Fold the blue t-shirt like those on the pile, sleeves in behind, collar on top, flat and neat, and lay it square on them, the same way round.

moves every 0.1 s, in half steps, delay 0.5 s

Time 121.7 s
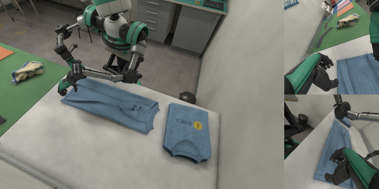C555 R397695432500600500587500450045t515517624i521576625m504577625r487578621l472580609e345662518 L392684381500600500600500503045t515483624i521423625m504424625r487422622l472420609e485670409

R500508500 L482536501499516502500
R502506501500498500500 L490534500499514502500
R503504500 L494530501500512503500
L500520500500508500500
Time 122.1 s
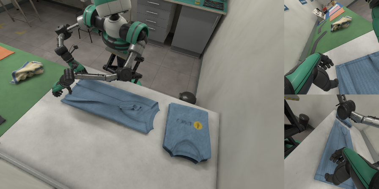C555 R397697432500600500587500451045t515517624i521576625m504577625r487578621l472580609e346663518 L383691382501600500599499487045t515483624i521423625m504424625r487422622l472420609e477667411

R500500500
hold
hold
hold
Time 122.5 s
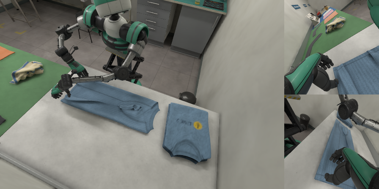C555 R398699432500600500588500453045t515517624i521576625m504577625r487578621l472580609e346663518 L380698382500600500597500477045t515483624i521423625m504424625r487422622l472420609e474667413

hold
L500498500
L499498502
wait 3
R500504500 L500504500
R500506500498498499500 L500508500502502501500
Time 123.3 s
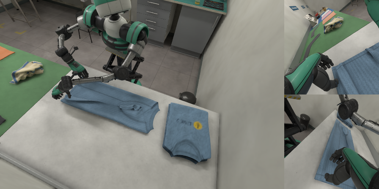C555 R398699432500600500588500453045t515517624i521576625m504577625r487578621l472580609e346663518 L380699382500600500597500475045t515483624i521423625m504424625r487422622l472420609e473667413

R499510502498496499500 L498512499
R499512502 L498512499500504503500
R499514502501496498500 L497514500
R499512502 L498514499500504503500
R499512502498496499500 L498516499
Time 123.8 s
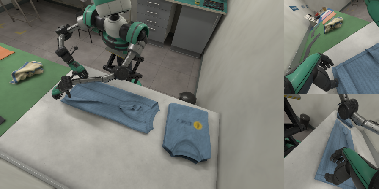C555 R397699432500600500588500453045t515517624i521576625m504577625r487578621l472580609e346663518 L380699382500600500597500475045t515483624i521423625m504424625r487422622l472420609e473667413

R499514502498496499500 L498516499500504500500
R499514502 L499516502500504500500
R500512500498496499500 L498512499500504503500
R500510500 L498510499
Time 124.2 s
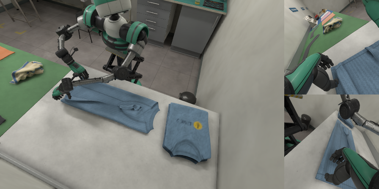C555 R397702432501600500589499455045t515517624i521576625m504577625r487578621l472580609e346664518 L379702382499600501596502473045t515483624i521423625m504424625r487422622l472420609e473668414

R500508500500498500500 L500508500
L499506502500502500500
L500502500
hold
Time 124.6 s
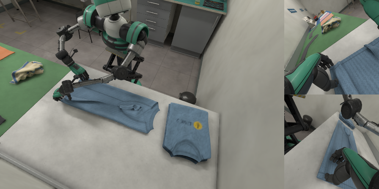C555 R397705432501600499590498457045t515517624i521576625m504577625r487578621l472580609e347666519 L379706381498600501595502470045t515483624i521423625m504424625r487422622l472420609e472668414

hold
hold
hold
R499500502
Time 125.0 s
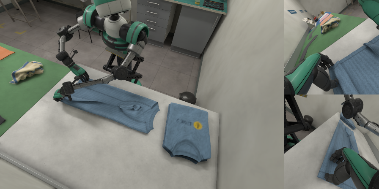C555 R397707432502600499591498459045t515517624i521576625m504577625r487578621l472580609e347666519 L378707381497600501595503469045t515483624i521423625m504424625r487422622l472420609e471668414

R499498502
hold
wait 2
R500502500 L502502501
R500506500501500498500 L502504501
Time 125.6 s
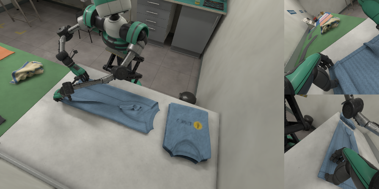C555 R397706432502600499591498459045t515517624i521576625m504577625r487578621l472580609e347666519 L378707381497600501595503469045t515483624i521423625m504424625r487422622l472420609e471668414

R502508501 L502506501
R502506501 L499506502
R502506501 L499508502
R500508500 L500508500
R500508500 L500508500
R502506501 L500506500
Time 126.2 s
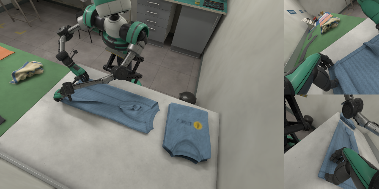C555 R397707432502600499591498459045t515517624i521576625m504577625r487578621l472580609e347666519 L379708381497600501595503469045t515483624i521423625m504424625r487422622l472420609e472668415

R502508501 L500506500
L500506500
L500506500t500500501
Ri500501500 L500508500
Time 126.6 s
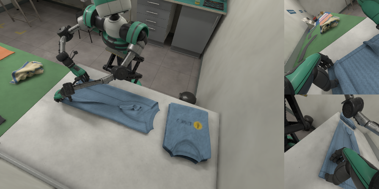C555 R397709432502600499591498459045t515517624i521576625m504577625r487578621l472580609e347667519 L379710381497600501595503469045t515483624i521423625m504424625r487422622l472420609e471668415

R500508500
Rt501501500 Lm501499500
R500506500 Lt500499500
hold
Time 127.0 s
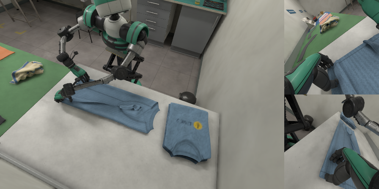C555 R397709432502600499591498459045t515516624i521576625m504577625r487578621l472580609e347667519 L378711381497600501595503469045t515484624i521423625m504424625r487422622l472420609e471669415

Rt501502500
Lm500500501
hold
Rt500504500i500498500m500499500r500495500l500495500 Lt501497500i500501500r500504500l500504500
Rt501513498i500494499m500497499r500494500l500494500 L503508500t501489498i500505499m500502499r500506500l500506500
Rt502524495i500488498m500494499 Lt502479496i500510499m500505499
R502506501498498499500t503533490i499483496m500491498r500497500l500497500 L504508498t503470492i500515497m500508498r500503500l500504500
R501506498t502526491i499485496m500491498r500496500l500496500 Lt503473491i500515497m500509498r500503500l500503500
R501504498t501510497i500491498m500493499r500494500l500494500 L504504498t501486496m500507499r500505500l500505500
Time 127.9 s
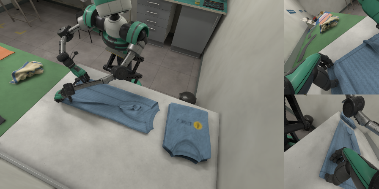C555 R397709432502600499591498459046t515516624i521577625m504577625r487577621l472580609e347667519 L378711381497600501595503469045t515483624i521423625m504423626r487423622l472420609e471669415

Rt500497503i500496500m500497501r500494500l500493500 L504504498t500499501i500505500r500506500l500506500
R500504500t500493504i500498501r500495500l500494500 L504506498t499504503i500503500m500502501r500506500l500506500
R500506500t500493503i500499501l500497500 Lt499505502m500501501r500503500l500503500
Rt499490503i500503501m500502501r500501500l500502500 L504508498t499509503i500499501m500499501r500499500l500499500
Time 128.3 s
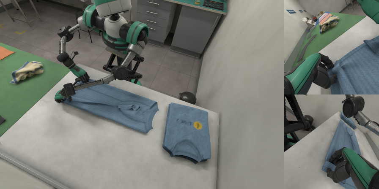C555 R397710432502600499591497460005t517545617i520563623m504568623r487570621l472573609e348667519 L379711381497600501595503469010t517458619i521436623m504431623r487429622l472427609e472669415

R500508500t499487504i500505502m500502502r500503500l500504500 Lt499512503i500497501r500497500l501497500
R501506498t499488504i501506502r500504500 L505508496t499512503i500497501m500499501r500497500
R503508500t500492503i501504502m500500502r500501500l500501500 L505510496500500497500t499505502m500498501r500502500l500502500
Rt500493502m500500501 L505510496t500498500i500501500m499500500r500504500l500504500
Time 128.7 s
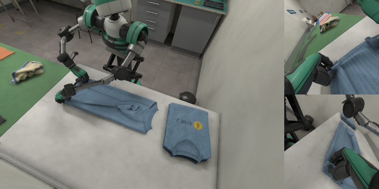C555 R398710432502600498591497460006t516542620i520561624m504565624r487564621l472566609e348667519 L379711381497600501595504469009t517459621i521436624m504434624r487435622l472434609e472669415

R500508500t500499501i500499500r500495500l500495500 L505510496t501488497i500506499m500503499
Rt501506499i500497499m500499499r500493500l500493500 Lt502479493i499512497m500506498
R500508500t501513497i500494498m500497499 L505510496t503474488i499515495m500508498r500501500
Rt502519493i499490497m500495498 L505508496t503478490i499514495m500507498r500502500l500502500
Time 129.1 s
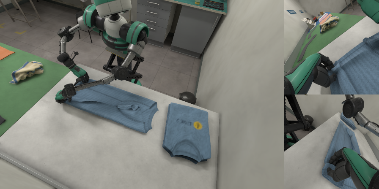C555 R398709432502600498591497459018t515532624i521565625m504566625r487567621l472569609e348667519 L380711381497600501595504468020t515468623i521434625m504433625r487433622l473432610e472669415

R501506498t503524490i499487496m500493498 Lt503480490i500515495m500508498
R501504498t503519491i499488496m500494498r500499500l501499500 L505508496i500516495r500502500l500502500
R501504498t503520490i500486495m500494498r500498500 L505510496t503481490i500517494r500502500l500502500
R501506498t503520490i500485495m500493498l500498500 L505510496i499518494m500508498r500502500l500502500
